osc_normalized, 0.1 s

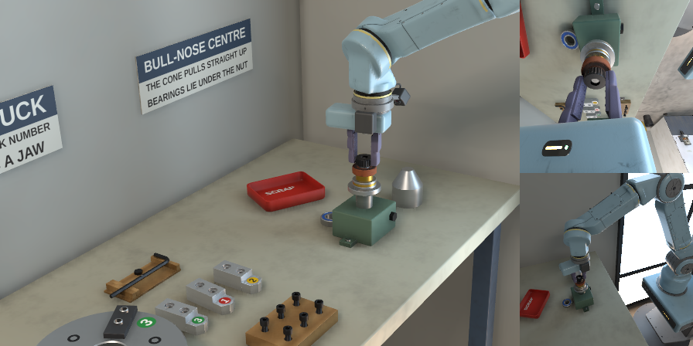R 546 -23 146, 0 0 -100, -99 -17 0, 28. Camera -92 1119 680, 56 -73 -39, -80 -59 -5

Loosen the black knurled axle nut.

[0.006, -0.017, 0.000, -0.001, -0.001, 0.303, 1.00]
